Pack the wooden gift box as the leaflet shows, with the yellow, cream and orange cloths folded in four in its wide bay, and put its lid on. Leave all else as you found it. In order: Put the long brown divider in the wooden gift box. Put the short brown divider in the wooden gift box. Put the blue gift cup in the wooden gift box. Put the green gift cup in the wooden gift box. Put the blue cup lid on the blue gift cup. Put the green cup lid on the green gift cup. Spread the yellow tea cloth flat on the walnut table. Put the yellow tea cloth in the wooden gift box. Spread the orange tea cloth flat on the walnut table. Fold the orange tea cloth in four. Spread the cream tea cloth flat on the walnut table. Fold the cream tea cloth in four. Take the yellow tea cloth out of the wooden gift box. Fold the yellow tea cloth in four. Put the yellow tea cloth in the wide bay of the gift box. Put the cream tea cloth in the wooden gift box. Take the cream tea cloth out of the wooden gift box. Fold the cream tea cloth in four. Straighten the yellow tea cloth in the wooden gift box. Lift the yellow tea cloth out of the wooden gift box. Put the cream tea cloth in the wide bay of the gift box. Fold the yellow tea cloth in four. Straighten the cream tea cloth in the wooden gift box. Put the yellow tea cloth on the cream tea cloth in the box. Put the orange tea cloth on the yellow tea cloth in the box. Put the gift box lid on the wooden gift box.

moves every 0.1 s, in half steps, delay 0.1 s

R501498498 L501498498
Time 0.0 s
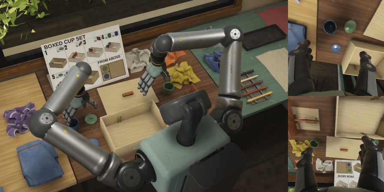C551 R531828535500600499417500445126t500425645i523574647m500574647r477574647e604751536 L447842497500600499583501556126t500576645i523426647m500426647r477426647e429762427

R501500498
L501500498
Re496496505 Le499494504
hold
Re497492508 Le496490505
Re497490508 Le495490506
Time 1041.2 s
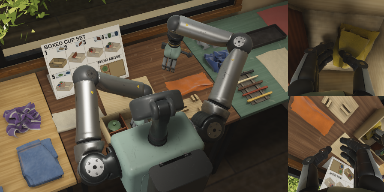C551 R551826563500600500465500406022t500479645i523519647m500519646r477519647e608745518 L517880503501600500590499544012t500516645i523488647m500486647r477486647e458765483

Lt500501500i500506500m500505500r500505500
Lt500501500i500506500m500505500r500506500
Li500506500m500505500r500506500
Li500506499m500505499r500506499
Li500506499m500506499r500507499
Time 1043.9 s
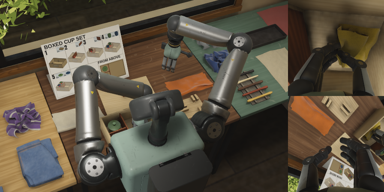C551 R551826563500600500465500406022t500479645i523519647m500519646r477519647e608745518 L517880503500600500590500544000t500512644i523503645m500496647r477500646e458765483

L503476500m500505498r500502499
L504470501
L507466501
L509466502
L508466503501500498500
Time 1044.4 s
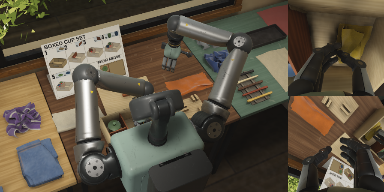C551 R551826563500600500465500406022t500479645i523519647m500519646r477519647e608745517 L518873504500600500590500544000t500511643i523504645m500495647r477501645e459760481

L510466503
L512466504501500496500
L513466503
L510466503502500497500
L512466504502500497500
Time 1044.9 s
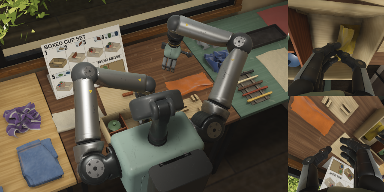C551 R551826563500600500465500406022t500479645i523519647m500519646r477519647e608745518 L522864505502600501590497544000t500511643i523504645m500495647r477502645e458756479

L510466503
L509466502501500498500
L507466501502500497500
L504468498
L503472500
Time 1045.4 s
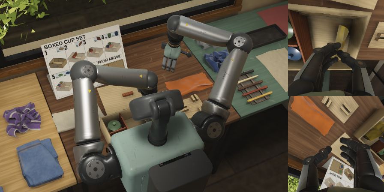C551 R551826563500600500465500406022t500479645i523519647m500519646r477519647e608745518 L524856507505600503590495544000t500511643i523504645m500495647r477502645e458752477

L503478500501500498500
L501480498
L500484497
L501490498
hold
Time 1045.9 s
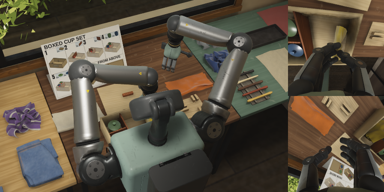C551 R551826563500600500465500406022t500479645i523519647m500519646r477519647e608745518 L525850507506600503590494544000t500511643i523504645m500495647r477502645e457749475

L500498497
hold
hold
hold
hold
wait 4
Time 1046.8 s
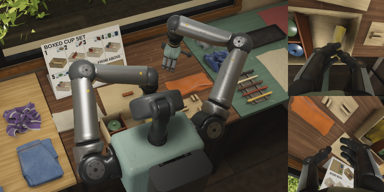C551 R551826563500600500465500406022t500479645i523519647m500519646r477519647e608745518 L525849507506600503590494544000t500511643i523504645m500495647r477502645e457749475

hold
hold
hold
hold
hold
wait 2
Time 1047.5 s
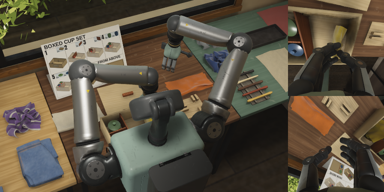C551 R551826563500600500465500406022t500479645i523519647m500519646r477519647e608745518 L525849507506600503590494544000t500511643i523504645m500495647r477502645e457749475

hold
hold
hold
hold
hold
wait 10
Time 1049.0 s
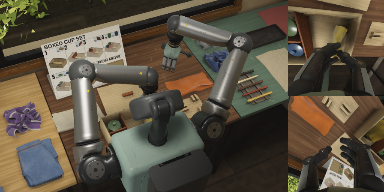C551 R551826563500600500465500406022t500479645i523519647m500519646r477519647e608745518 L525849507506600503590494544000t500511643i523504645m500495647r477502645e457749475

hold
hold
hold
hold
hold
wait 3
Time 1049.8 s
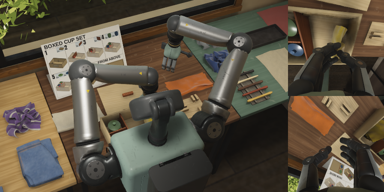C551 R551826563500600500465500406022t500479645i523519647m500519646r477519647e608745518 L525849507506600503590494544000t500511643i523504645m500495647r477502645e457749475

hold
hold
hold
hold
hold
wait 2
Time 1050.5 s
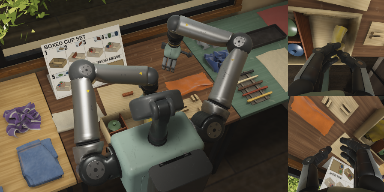C551 R551826563500600500465500406022t500479645i523519647m500519646r477519647e608745518 L525849507506600503590494544000t500511643i523504645m500495647r477502645e457749475

hold
hold
hold
hold
hold
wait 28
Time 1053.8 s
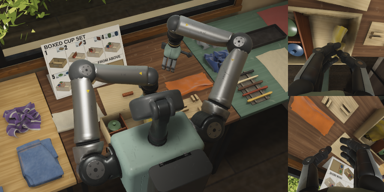C551 R551826563500600500465500406022t500479645i523519647m500519646r477519647e608745518 L525849507506600503590494544000t500511643i523504645m500495647r477502645e457749475

hold
hold
hold
hold
hold
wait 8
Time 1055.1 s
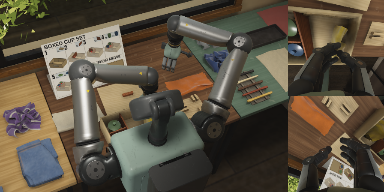C551 R551826563500600500465500406022t500479645i523519647m500519646r477519647e608745518 L525849507506600503590494544000t500511643i523504645m500495647r477502645e457749475

hold
hold
Lt500497499
hold
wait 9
Lm500505498
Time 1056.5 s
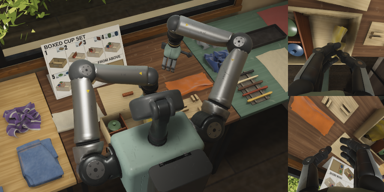C551 R551826563500600500465500406022t500479645i523519647m500519646r477519647e608745518 L525849507506600503590494544000t500510643i523504645m500497647r477502645e457749475

Lr500501500
Lt500497499
Li500496500m500504498r500498500
hold
hold
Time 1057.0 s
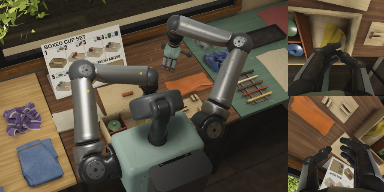C551 R551826563500600500465500406022t500479645i523519647m500519646r477519647e608745518 L525849507506600503590494544000t500510643i523502644m500496647r477502645e457749475

Lt500499500i500497501m500503499r500498501
Lt500502501i500497501m500502499r500497501
Li500498501
hold
hold
Lt500498499i500501500m500503499r500501500
Lt500496498i500502499m500504498r500502499
hold
Lt500501500i500499500m500502499r500499500
Lt500501501i500498501r500499501
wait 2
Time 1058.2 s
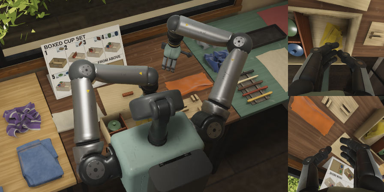C551 R551826563500600500465500406022t500479645i523519647m500519646r477519647e608745518 L525849507506600503590494544000t500510643i523499645m500496647r477499646e457749475

Lt500497499i500501500m500503499r500501500
Lt500495498i500502499m500504498r500502499
hold
Lt500501500i500499500m500502499r500499500
hold
Lm500502499
hold
Lt500497499i500501500m500503499r500501500
Lt500495498i500502499m500504498r500502499
hold
Lt500500501i500499500m500501499r500499500
Lt500501501
hold
Lm500502499
Lt500496499i500502500m500504499r500502500
Lt500496498
Lt500496498r500502499
Lt500501500i500499501m500502499r500499500
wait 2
Li500499500
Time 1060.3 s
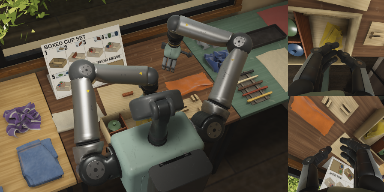C551 R551826563500600500465500406022t500479645i523519647m500519646r477519647e608745518 L525849507506600503590494544000t500511644i523498646m500496647r477498646e457749475

Lt500498499i500500499m500503499r500501500
Lt500495498i500502499m500504498r500502499
L497500498t500499499i500497500m500499499r500497500
L497502498500502500500t500508500i500486501m500488500r500486501
L494504498500506500500t500516501i500478501m500486499r500482501
L492506497500508500500t500516502i500478501m500481500r500481501
L491508498499510502500m500485501r500485501
L491510498500512503500m500490501
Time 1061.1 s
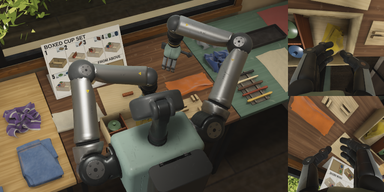C551 R551826563500600500465500406022t500479645i523519647m500519646r477519647e608745518 L524851507505600502592494540024t500523645i523479646m500481646r477481646e457750476

L490512497500514503500t500503500
L490512497500514503500
L490512497499512502500
L490512497499512502500
L488512499500512503500
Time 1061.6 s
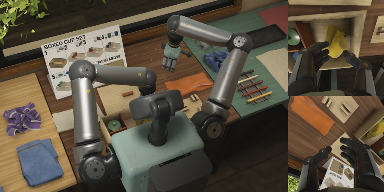C551 R551826563500600500465500406022t500479645i523519647m500519646r477519647e608745518 L521854507503600501596496528035t500527645i523474647m500474647r477475647e457750476

L490510497500514503500e506496499
L490510497500514503500
L490512497500512503500
L488512499499512502500
L488512499499512502500
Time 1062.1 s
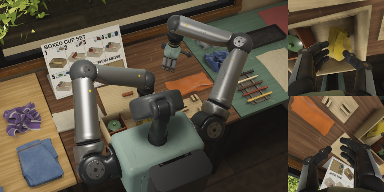C551 R551826563500600500465500406022t500479645i523519647m500519646r477519647e608745518 L519858507501600501599499517035t500527645i523474647m500474647r477475647e458750476

L490514497500512503500
L490518497502510501500
L491524498500506500500
L491530498
L493534499
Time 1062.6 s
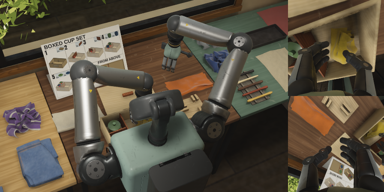C551 R551826563500600500465500406022t500479645i523519647m500519646r477519647e608745518 L516864507500600500600500507035t500527645i523474647m500474647r477475647e458753478

L493536499
L494538498
L495536496
L496532499
L498530499
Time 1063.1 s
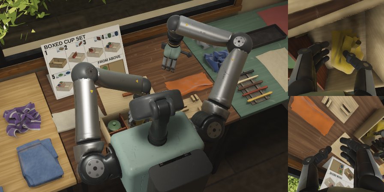C551 R551826563500600500465500406022t500479645i523519647m500519646r477519647e608745518 L514874507500600500600500507035t500527645i523474647m500474647r477475647e458759481

L498524499
L497518498
L500514497
L500512497
hold
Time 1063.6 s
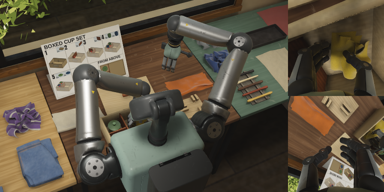C551 R551826563500600500465500406022t500479645i523519647m500519646r477519647e608745518 L514880507500600500600500507035t500527645i523474647m500474647r477475647e459763483

hold
Lt500501501
hold
Li500501500m500501500r500502500
Lt500497501i500505500m500505500r500505500
Lt500496500r500506500
Lt500495500i500505500m500505500r500506500
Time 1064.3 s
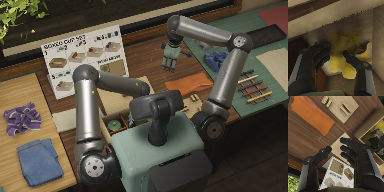C551 R551826563500600500465500406022t500479645i523519647m500519646r477519647e608745518 L515880508501600500600500507030t500526645i523477647m500477647r477478647e459763483

Lt500495500i500505500m500505500r500506500
Lt500495500i500505500m500505500r500506500
Li500505500m500505500r500506500
Lt500496500i500505500m500505500r500506500
Lt500496500i500505500m500505500r500506500
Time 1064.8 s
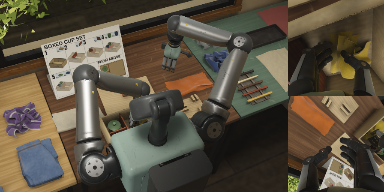C551 R551826563500600500465500406022t500479645i523519647m500519646r477519647e608745518 L515880508500600500600500507019t500521645i523483647m500484647r477486647e459763483

Li500505500m500506500r500506500
Lt500496501i500506500m500506500r500506500
Lt500496500i500506499m500506499r500507499
Lt500501500i500506500m500507499r500507499
Lt500501500i500506500m500507499r500507499
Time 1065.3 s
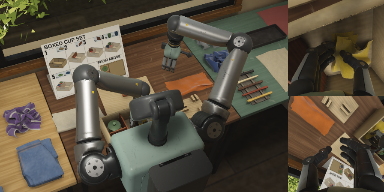C551 R551826563500600500465500406022t500479645i523519647m500519646r477519647e608745518 L514880508500600500600500507011t500519645i523490647m500489647r477493647e459763483

Li500505500r500507500
Li500506500m500506500
Li500506499m500506499r500504499
Li500506500m500507500
Lt500496499i500502499m500503498r500504498
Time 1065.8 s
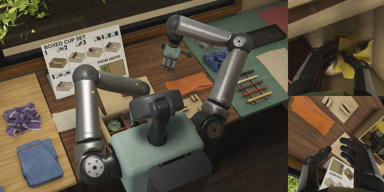C551 R551826563500600500465500406022t500479645i523519647m500519646r477519647e608745518 L514880508500600500600500507008t500521645i523497647m500494648r477498648e459763483

Lt500493498i500502499m500504498r500505498
Lt500489497i500504498m500505497r500506498
Li500504498
Lr500505497
Lm500506498r500504498
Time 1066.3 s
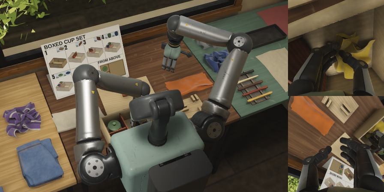C551 R551826563500600500465500406022t500479645i523519647m500519646r477519647e608745518 L514880508500600500600500507002t500516644i523500646m500495647r477501647e459763483

Lt500494498
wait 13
Rt500497500i500503500m500503500r500503500 L502494497
Rt500494500i500507500m500506500r500506500 L504480495
R497498498t500494500m500506500r500506500 L505464497
L507450498t500495498i500502499
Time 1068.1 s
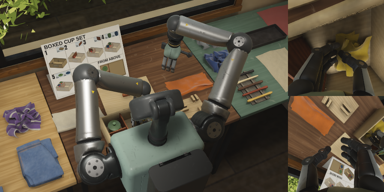C551 R551826564500600500465500406030t500475645i523524647m500523646r477523647e608745518 L515876507500600500600500507000t500514644i523501645m500497647r477503645e459760482

R495498496 L508438496
L511428496e503454477
R497498498502500501500 L511424496500498500500
R497498498502498504500 L508422496500496500500
R497498498502496507500 L504422495497490500500
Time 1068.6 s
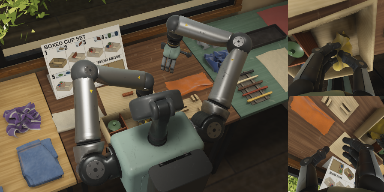C551 R550826563499600500465500406034t500473645i523526647m500525646r477525647e609745518 L518857507500600500600500509000t500514644i523502644m500497647r477504645e459749475

R496498499504494511500 L502424497496486499500
R496500499503490515500 L500422497497482498500
R498500499505488517500 L497422498498480499500
R498500499505490517500 L497422498497480500500
R497500498505490517500 L498424496496480499500
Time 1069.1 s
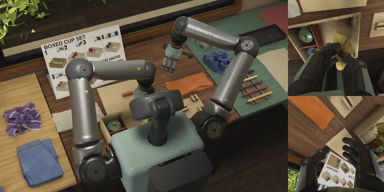C551 R549826564485599503473499404034t500473645i523526647m500525646r477525647e618750516 L518836507501600498597500526000t500514644i523503644m500497647r477504645e456740468

R497502498505488517500 L497422498496478499500
R496500499505488517500 L497424498496478499500
R496500499502490517500 L495426496496478499500
R494502498504490518500 L492430497496478499500
R491502495504488518500e531538499 L484440500497478498500
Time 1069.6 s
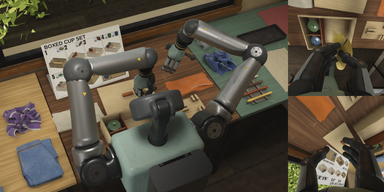C551 R547827564469595504484499401034t500473645i523526647m500525646r477525647e628757514 L517815507503600494589500546000t500514644i523503644m500497647r477504645e456732461

R485504493502486520500e527540501 L478448503497476498500e498476473
R479508491500486520500e524542501 L468460508495472496500e495476471
R476508489498486522500e520544503 L461468507495472496500
R473508489500486523500 L458470508495472496500
R473508489500484523500 L460472509497470495500
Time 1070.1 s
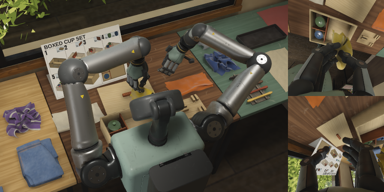C551 R541830562450587499498498400034t500473645i523526647m500525646r477525647e635768514 L508804509508599492574499567000t500514644i523503644m500497647r477504645e452728455

R474508487497484523500 L460472509497470495500e481494485
R474508487497486523500 L457472509495470496500e489488479
R473508489500486523500 L458470508495472496500e491490483
R473508489500484523500 L458470508497470495500e487496487
R473510489497484523500 L458472508498470496500e488494486
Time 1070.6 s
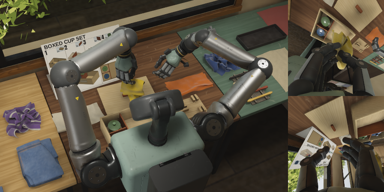C551 R534832560434574490513498401034t500473645i523526647m500525646r477525647e637775514 L498796512515598492552499585000t500514644i523503644m500497647r477504645e447726450

R473510489497486523500 L457474509497470498500e492492484
R473508486498488522500 L457478509497472495500e489496489
R473508486498488519500 L458484508497472495500
R471506485495490516500 L457490509499470494500
R471504485496490515500 L456496511499470494500
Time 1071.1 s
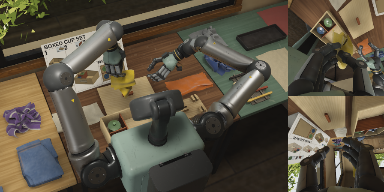C551 R526835557423560479525498403034t500473645i523526647m500525646r477525647e637780516 L486791516522597494526500597000t500514644i523503644m500497647r477504645e441726446

R471504485496490515500 L454498510499470494500e472510493
R471506485496492515500 L456496511501470496500e474504487
R472506483494492513500 L459496511501472496500e476506491
R472506483494492513500 L457498509499470494500
R471506485494490513500 L454498510499470494500
